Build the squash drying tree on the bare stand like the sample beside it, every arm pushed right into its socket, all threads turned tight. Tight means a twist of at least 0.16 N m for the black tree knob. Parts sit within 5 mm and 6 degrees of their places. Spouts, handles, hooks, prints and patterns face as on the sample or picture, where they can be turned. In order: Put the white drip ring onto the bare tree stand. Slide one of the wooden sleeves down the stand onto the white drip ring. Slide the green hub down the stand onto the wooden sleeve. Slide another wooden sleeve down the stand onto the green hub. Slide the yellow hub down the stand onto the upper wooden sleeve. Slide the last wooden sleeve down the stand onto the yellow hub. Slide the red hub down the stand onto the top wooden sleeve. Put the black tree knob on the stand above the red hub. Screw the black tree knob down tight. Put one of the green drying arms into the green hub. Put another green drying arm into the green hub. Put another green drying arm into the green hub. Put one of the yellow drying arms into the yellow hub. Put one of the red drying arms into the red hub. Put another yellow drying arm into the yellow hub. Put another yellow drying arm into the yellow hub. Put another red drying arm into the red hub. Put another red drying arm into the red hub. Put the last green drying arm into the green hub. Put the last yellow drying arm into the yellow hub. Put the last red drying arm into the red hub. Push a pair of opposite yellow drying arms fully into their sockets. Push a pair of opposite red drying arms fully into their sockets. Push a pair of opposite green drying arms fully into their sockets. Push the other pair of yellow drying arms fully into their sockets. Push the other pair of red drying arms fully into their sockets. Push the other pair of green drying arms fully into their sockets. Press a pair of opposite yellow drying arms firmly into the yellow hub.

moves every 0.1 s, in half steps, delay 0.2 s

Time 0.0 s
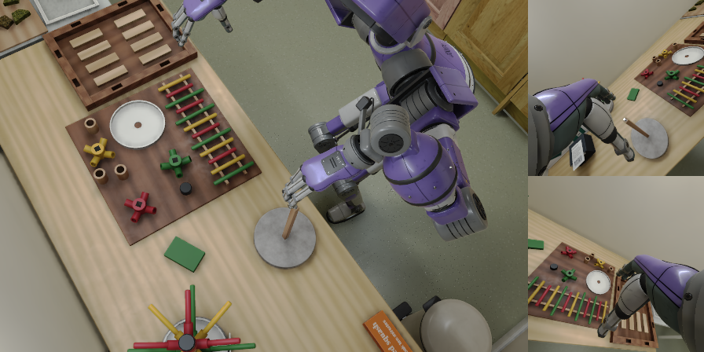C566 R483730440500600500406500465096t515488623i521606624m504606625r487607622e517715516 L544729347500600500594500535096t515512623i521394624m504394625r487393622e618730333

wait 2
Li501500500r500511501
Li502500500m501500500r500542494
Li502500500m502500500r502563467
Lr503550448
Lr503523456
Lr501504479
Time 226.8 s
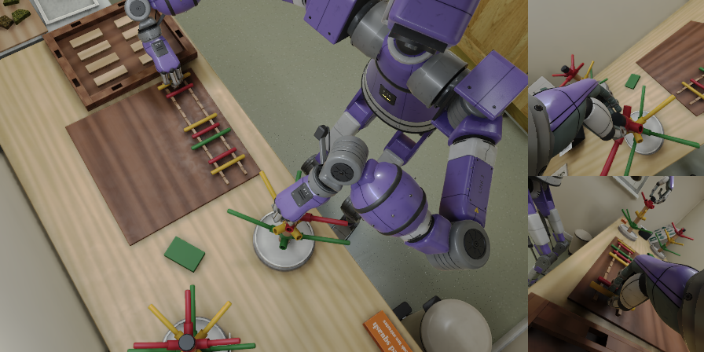C566 R457800457508599488553486417008t515534625i524557626m507558626r490540566e503739503 L536746341514598512586482548029t515477625i524433625m506433626r490460566e611724315

R571468413483496482500t503527488i497485494m499487494r500500497 Lt500499500i500505500
R575470413481496481500r500500497e503502504 L500504500t501489498i499504498m500506498
R577472414481496481500r500500497e502506501 L500508500t501481496i498508497m499510497r500500497e505498498
R582470414482496479500r500500497e504514500 L502510501i498507497
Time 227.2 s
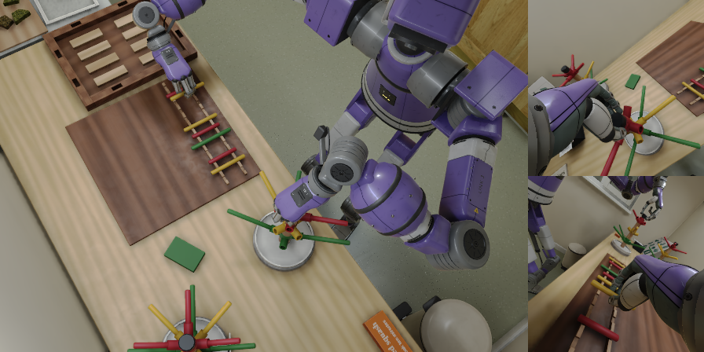C566 R470792441518596479554473420005t515537624i523558625m506558625r490540562e505737506 L535746340514598512586482548028t515478624i524437626m506433625r490460566e611724315

R583470415482498479500e503522495 L503510499t501480495i499507498r500500497
R584470418480500478500r500501498e502526492 Lt502478493i499509497m500510496r500500497
R583468420481500476500e505530491 Lt502475492i499510497m500511496
R587468421481500476500 Lt502473491i498511496m500512495r500500497
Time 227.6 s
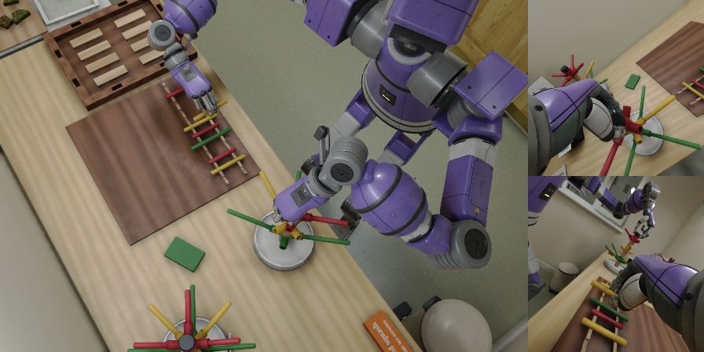C566 R487786422532589468550456426005t515537624i523558626m506558625r490540559e505740506 L535746341513598512586483548023t515476624i523439625m506436624r490460563e612723314

R585466425483502477500r500501498 Lr500499497
R587468426483504477500
R589468425484504475500e508546481 Lm499512496r500499498
R589470425484506475500e509548478
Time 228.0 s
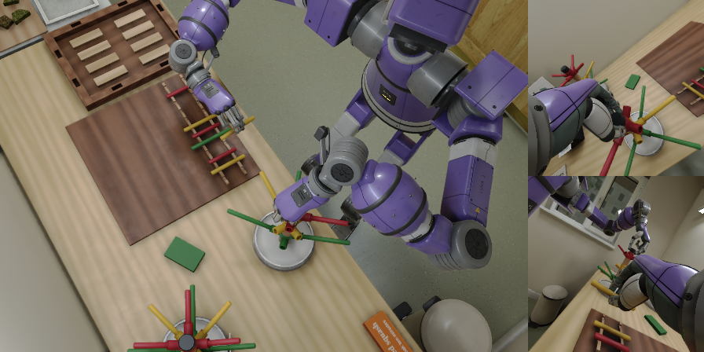C566 R506778406545578457542439433005t515537624i523558626m506558625r490542557e506747504 L535747341513598511586483548022t515475624i524439624m506436624r490459559e612723314

R590470423484508475500e512554473 Lr500499498
R590472423484510475500
R590476423485512476500
R587482421485514476500
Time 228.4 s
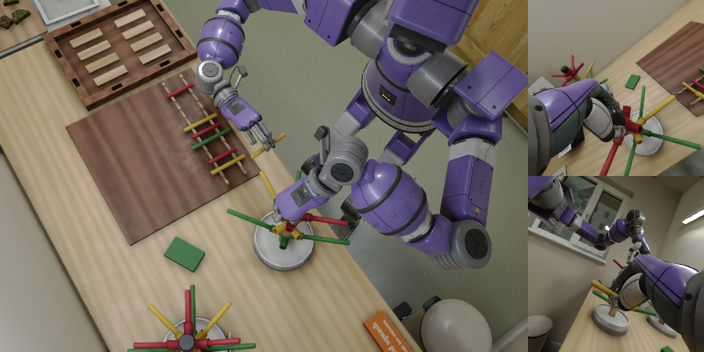C566 R525771390556564447527426439005t515537624i523558626m506558625r490542556e508757499 L535747341513598511586483548022t515475624i523439624m506436624r490458557e612723314

R586486419485516476500e530570443
R575492422486516479500e532564440
R564496425487514482500
R549502433490512485500
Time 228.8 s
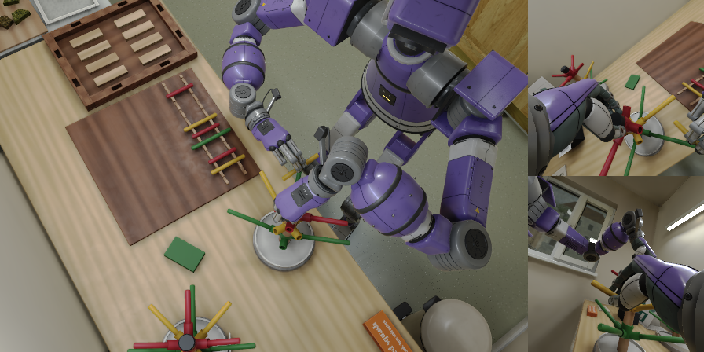C566 R544766373560548436508417445005t515537624i523558626m506558625r490542556e513771489 L535747341513598511586483548022t515475624i523439624m506436624r490458556e612724314

R535508442492510489500t502527488r500501500
R518512453493508492500
R509512462495506493500
R502508479
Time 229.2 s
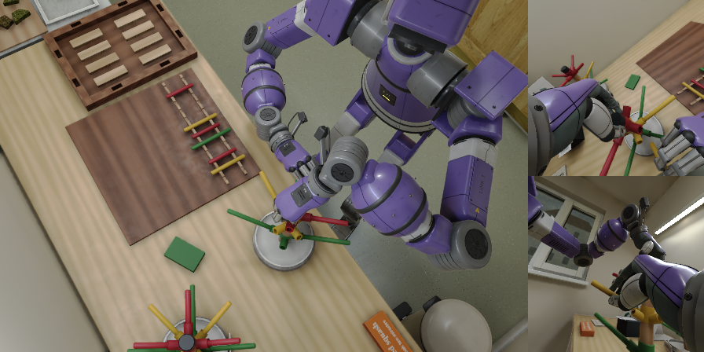C566 R555766359559536428494413452005t515537624i523558626m506558625r490542556e521783476 L535747341513598511586483548022t515475624i523439624m506436624r490458556e612723314

R499502493
Lt501473491r500499500
hold
hold
